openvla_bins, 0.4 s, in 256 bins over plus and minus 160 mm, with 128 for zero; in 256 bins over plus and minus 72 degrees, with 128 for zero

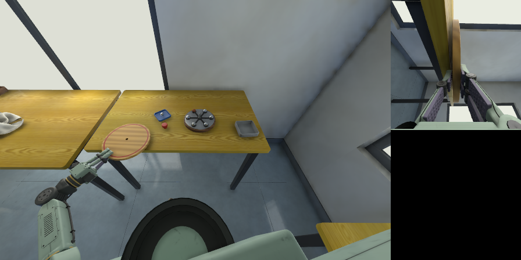R -436 122 656, 57 -62 54, -2 -66 -75, 15. Base. Camera 580, 0 -67 -74

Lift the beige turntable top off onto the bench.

128 131 131 125 126 129 68 128 128 128
